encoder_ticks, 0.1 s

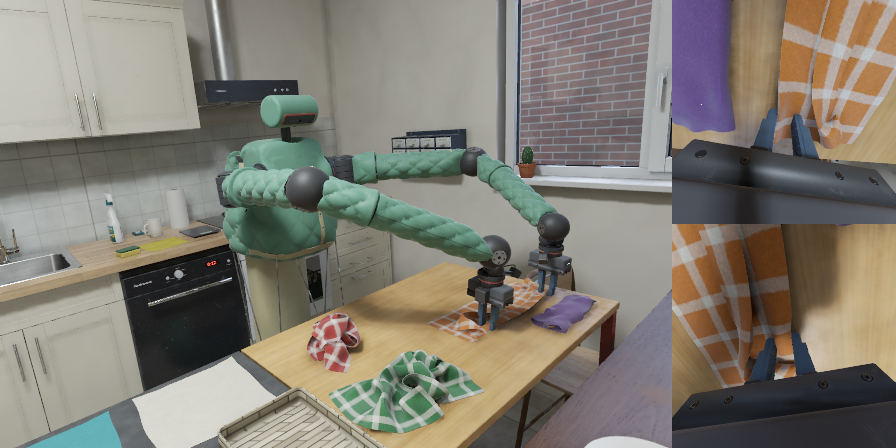R joints 97 9 -120 70 -69 67 -35, 898 59 146, -8 1 -100, 100 -4 -8, 23. L joints 93 43 -113 77 99 -74 -60, 908 370 146, -7 1 -100, -100 3 7, 22. Torso joints 694. Base. Camera 1498 -898 707, -77 60 -23, 63 78 -8
3151,2156,679,2844,1268,2814,1655,23,3111,2536,766,2920,3174,1204,1361,22,694,0,0,2048

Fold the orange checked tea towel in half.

3154,2159,677,2854,1263,2807,1662,15,3112,2541,765,2929,3169,1209,1367,16,694,0,0,2048
